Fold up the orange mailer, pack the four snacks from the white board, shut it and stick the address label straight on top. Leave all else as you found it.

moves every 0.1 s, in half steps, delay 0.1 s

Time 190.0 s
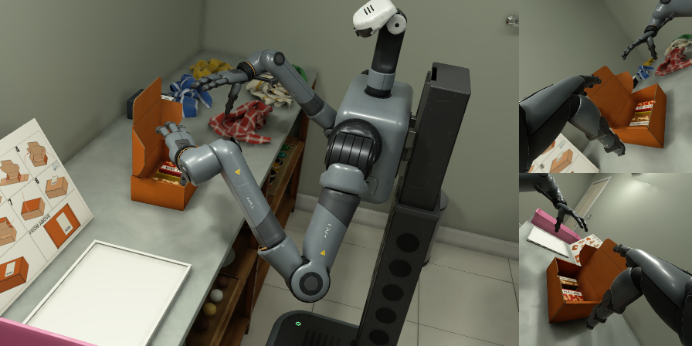C531 R487682651458582461441443443096t517487622i533642597m506652601r479636606e593707681 L469683560477582553533557425096t517513622i532367606m506358610r480371609e551713494

R482478495485502482500 Li501492492m500495497r500496498
R467460493472506468500 Lr500495497
R461452492467508461500 Lm500496497
R460452489465508460500 Lm500496497
R462452490465508460500 Lm500496496
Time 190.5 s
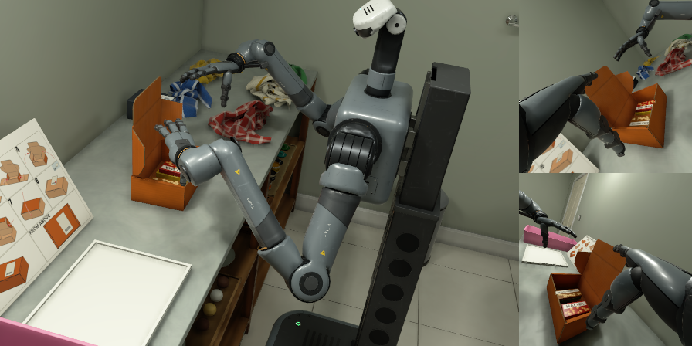C531 R481674649476580445425449458096t517487622i533642597m506652601r479636605e582702684 L469683560477582553533557425096t517513622i533357596m506351605r479364605e551713494

R462452490465508460500 Lm500497497
R462454490467508461500
R462454490465508460500
R463454489465510460500
R463452489464510462500
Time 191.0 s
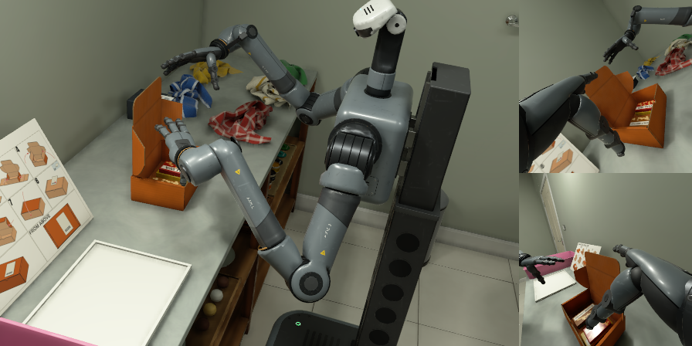C531 R471660645500562421407471477096t517487622i533642597m506652601r479636605e567693685 L469683560477582552533557425096t517513622i533357596m506347601r479364605e551713494

R463454489464508462500
R463456489465508460500
R465458490467508461500
R466456488466508463500
R466456488465510460500
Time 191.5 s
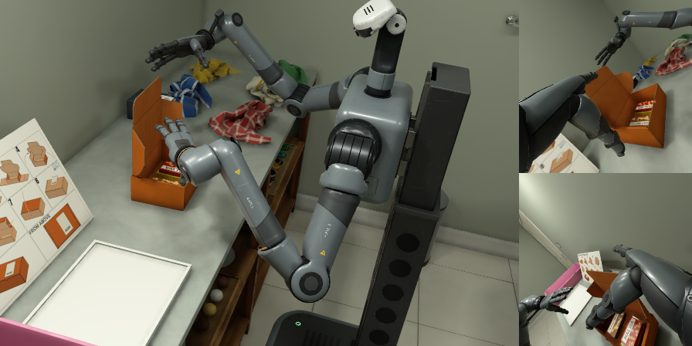C531 R462647642512531406401502488096t517487622i533642597m506652601r479636605e555685682 L469683560477582553533557425096t517513622i533357596m506347601r479364605e551713494

R465456485465510460500
R466458483465508460500
R468462475466508463500
R472478452473508469500
R480498429482506479500
